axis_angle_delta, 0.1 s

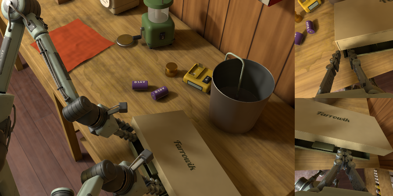R 542 1 100, 58 19 -79, 31 -95 0, 0. L 480 215 66, 55 19 -81, 31 -95 -1, 24. Camera 466 -399 949, 7 65 -76, 99 -12 0

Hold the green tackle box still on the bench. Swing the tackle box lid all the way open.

right position: 0.6 0.2 -1.0; rotation: 0.37 0.35 -0.86 0.1; gripper: 0.0
left position: 1.2 0.5 -1.6; rotation: -0.04 -1.00 0.03 0.5; gripper: 0.0
